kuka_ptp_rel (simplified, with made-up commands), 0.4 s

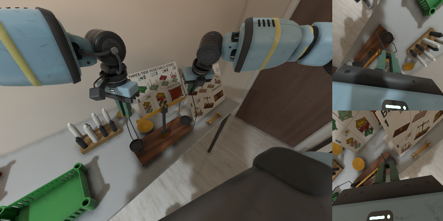R joints -26 128 55 106 90 -70 63, 557 -323 281, 40 -9 -91, -23 -97 0, 12. L joints 140 6 -106 78 -61 84 23, 502 -16 283, -1 0 -100, 69 72 0, 12. Torso joints 433. Base. Camera 177 -33 551, 69 -29 -66, -39 -92 0

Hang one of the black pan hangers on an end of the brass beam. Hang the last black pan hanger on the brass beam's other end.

R: PTP_REL {A1 -2.64, A2 3.97, A3 1.33, A4 -0.30, A5 -1.44, A6 0.84, A7 4.85}
R: GRIP(0.3)
L: PTP_REL {A1 -0.86, A2 -4.45, A3 0.45, A4 -3.07, A5 0.07, A6 -0.25, A7 1.03}
L: GRIP(0.2)
